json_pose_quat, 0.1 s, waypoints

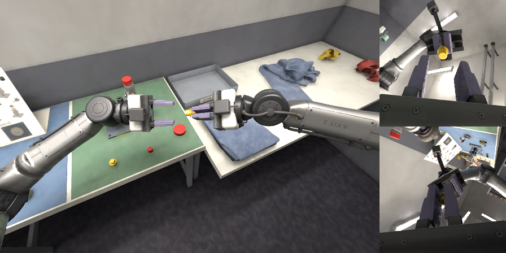R 523 -23 286, 22 91 -36, -87 0 -50, 9. L 521 56 291, 0 -100 0, 64 0 77, 40. Base. Head 0 52. Camera 235 0 596, 62 0 -79, 0 -100 0
{"right": {"position": [0.523, -0.023, 0.286], "rotation": [0.523, -0.673, 0.478, 0.212], "gripper": 0.009}, "left": {"position": [0.521, 0.056, 0.291], "rotation": [0.663, 0.666, 0.241, -0.241], "gripper": 0.040}, "base": [0.000, 0.000, 0.000], "head": [0.002, 0.908]}

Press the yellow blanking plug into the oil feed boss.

{"right": {"position": [0.523, -0.024, 0.287], "rotation": [0.518, -0.676, 0.478, 0.214], "gripper": 0.000}, "left": {"position": [0.520, 0.057, 0.291], "rotation": [0.661, 0.668, 0.243, -0.241]}, "base": [0.000, 0.000, -0.092], "head": [0.008, 0.907]}
